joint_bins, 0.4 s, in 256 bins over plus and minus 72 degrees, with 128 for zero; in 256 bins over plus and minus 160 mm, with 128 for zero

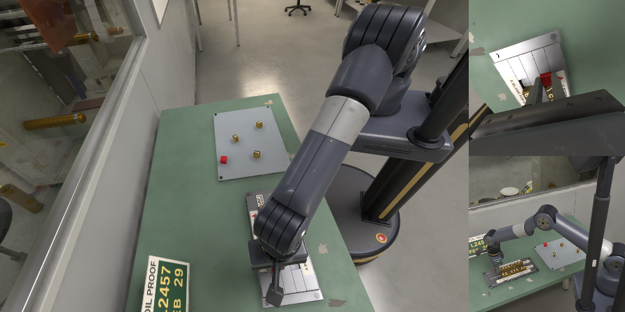R joints -69 70 46 0 64 -45, 285 581 27, 0 0 -100, 92 40 0, 20. Torso joints 527. Base. Camera 280 733 594, 27 -60 -75, -95 -30 -10

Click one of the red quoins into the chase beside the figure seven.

128 130 127 128 127 128 0 128 128 128 128
